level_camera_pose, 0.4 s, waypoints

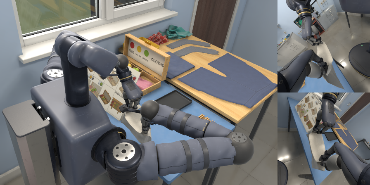R 86 817 829, -1 100 -1, 16 1 99, 0, tips 13 39 125, 24 47 125, 6 50 125, -10 43 56, -22 41 51. L 15 820 959, 0 100 0, -62 0 78, 0, tips 14 -38 125, 24 -47 124, 7 -48 125, -10 -43 56, -22 -42 51. Base. Camera 1061, 4 60 80, 100 -7 0
R521704457499600499516501599000t500500500i500500500m500500500r500500500l500500500 L504705490500600500438500578000t500500500i500500500m500500500r500500500l500500500 B500500500

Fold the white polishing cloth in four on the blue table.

R520704457499600499516501599000t506538480i494484492m499483490l501499501 L503705490500600500437500578000t506463481i493516492m497518489l501501501
